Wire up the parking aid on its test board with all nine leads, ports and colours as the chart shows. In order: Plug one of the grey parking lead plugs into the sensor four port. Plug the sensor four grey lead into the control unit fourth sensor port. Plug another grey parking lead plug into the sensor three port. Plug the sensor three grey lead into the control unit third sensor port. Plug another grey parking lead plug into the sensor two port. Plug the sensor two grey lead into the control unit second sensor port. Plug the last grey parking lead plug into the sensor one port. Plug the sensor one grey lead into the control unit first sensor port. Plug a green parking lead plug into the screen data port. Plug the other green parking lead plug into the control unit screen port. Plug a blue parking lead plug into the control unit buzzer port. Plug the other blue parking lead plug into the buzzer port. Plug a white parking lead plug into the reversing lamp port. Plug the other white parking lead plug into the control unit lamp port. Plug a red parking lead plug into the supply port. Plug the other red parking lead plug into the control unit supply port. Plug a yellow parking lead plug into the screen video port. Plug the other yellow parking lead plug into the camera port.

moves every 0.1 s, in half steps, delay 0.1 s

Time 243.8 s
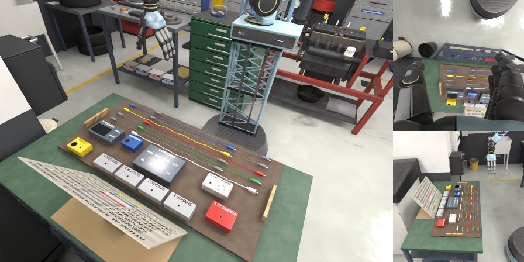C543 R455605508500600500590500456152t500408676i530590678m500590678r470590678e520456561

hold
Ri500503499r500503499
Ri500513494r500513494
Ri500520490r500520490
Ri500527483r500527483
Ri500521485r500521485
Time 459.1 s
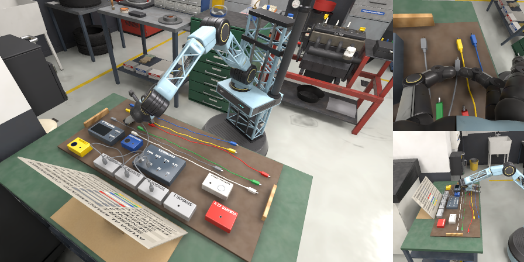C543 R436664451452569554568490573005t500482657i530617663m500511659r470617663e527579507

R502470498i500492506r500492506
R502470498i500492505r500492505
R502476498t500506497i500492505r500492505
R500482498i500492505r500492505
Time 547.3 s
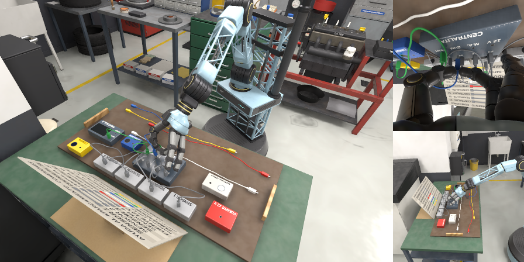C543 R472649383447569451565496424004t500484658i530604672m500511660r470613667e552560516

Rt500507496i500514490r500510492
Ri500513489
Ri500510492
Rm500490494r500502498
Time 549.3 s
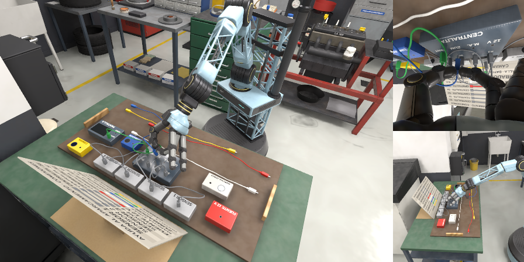C543 R472649383447569451565496424003t500484658i530626655m500510660r470625657e552560516

hold
hold
hold
hold
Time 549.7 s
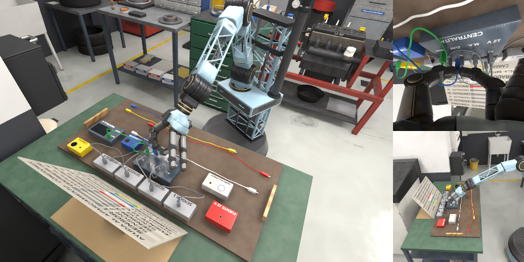C543 R472649383447569451565496424003t500484658i530626655m500510660r470625657e552560516

hold
hold
hold
hold
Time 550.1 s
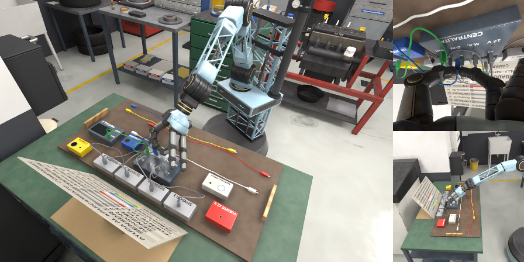C543 R472649383447569451565496424003t500484658i530626655m500510660r470625657e552560516

hold
hold
hold
hold
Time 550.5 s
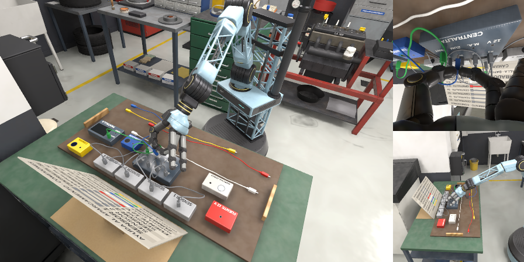C543 R472649383447569451565496424003t500484658i530626655m500510660r470625657e552560516

hold
hold
hold
R504472503500500498500
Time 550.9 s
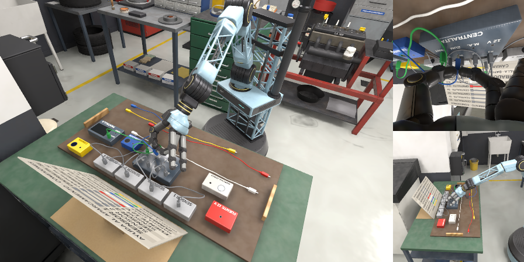C543 R472649383447569451565496424003t500484658i530626655m500510660r470625657e552560516

R509444504499502494500
R529430509494510479500
R547442510491518462500
R559462512489522447500
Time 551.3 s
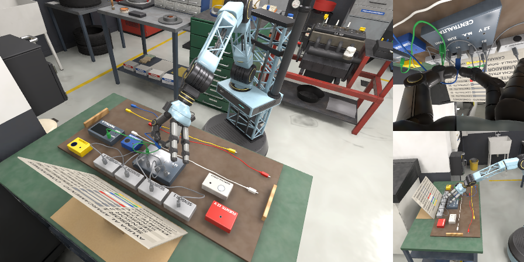C543 R476638384452573451561488422003t500484658i530626655m500510660r470625657e552558521

R563478513488526441500
R561492513491530437500
R561494511493530436500
R559498512495530436500
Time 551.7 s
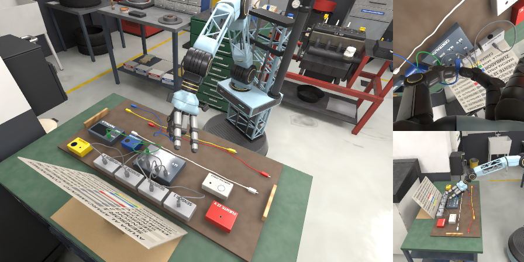C543 R489634387474584452534461414004t500484658i530626655m500511660r470625657e548556526

R559502512499532437500
R561508513503532438500
R561516513505532436500
R563530513509534437500
